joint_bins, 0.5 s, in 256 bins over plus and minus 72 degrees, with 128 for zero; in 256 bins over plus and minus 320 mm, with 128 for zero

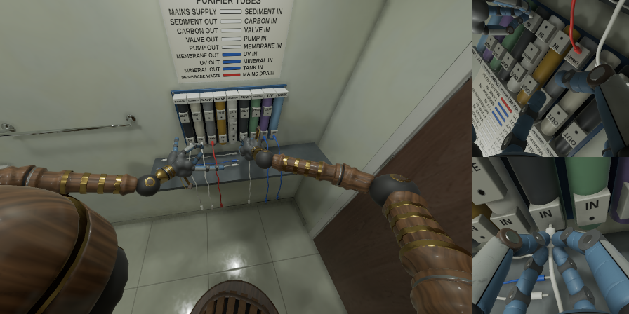R joints 22 74 -101 98 5 -49 -128, 834 159 994, 79 46 -39, -6 -59 -80, 7, tips 0 -14 179, 14 2 179, 0 13 179, -13 0 178. L joints 88 95 -129 137 -51 -40 117, 630 345 1061, 94 -29 -15, -10 19 -98, 25, tips 0 22 178, 146 0 158, 0 -22 179, -146 0 158. Torso joints 336. Base. Head 15 44. Camera 114 24 1584, 69 19 -70, 26 -97 0

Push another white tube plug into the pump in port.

128 128 128 128 128 128 128 0 128 128 128 128 128 128 128 128 128 128 128 128 127 105 129 127 120 68 80 33 128 128 128 128 128 128 128 128 128 128 128 128 129 128 128 128 128 128
